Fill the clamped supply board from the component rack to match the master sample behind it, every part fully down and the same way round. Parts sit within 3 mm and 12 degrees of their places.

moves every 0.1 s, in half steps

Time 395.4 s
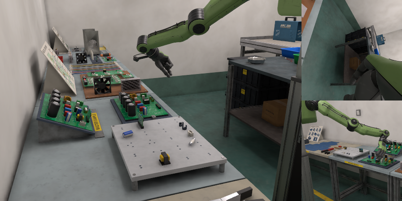C519 R526585603553582480534500594015t515526624i515568625m506544574r490540566e555517561

hold
hold
B500500502
B500500509
B500500520
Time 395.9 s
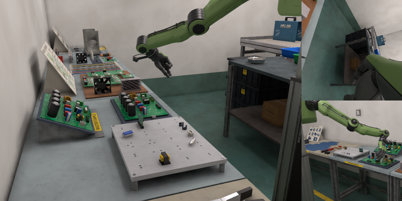C519 R525585602553582481533500595015t515526624i515568625m506544574r490540566e555517560

R499498496 B500500531
B500500541
B500500550
B500500559
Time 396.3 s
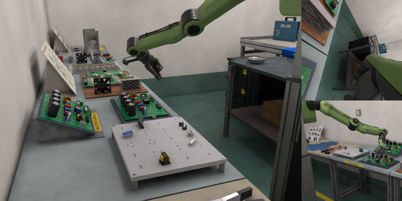C519 R511585586555582488520500598015t515526624i515568625m506544574r490540566e547517550

R500500498 B500500566
B500500572
R500498496 B500500577
B500500581
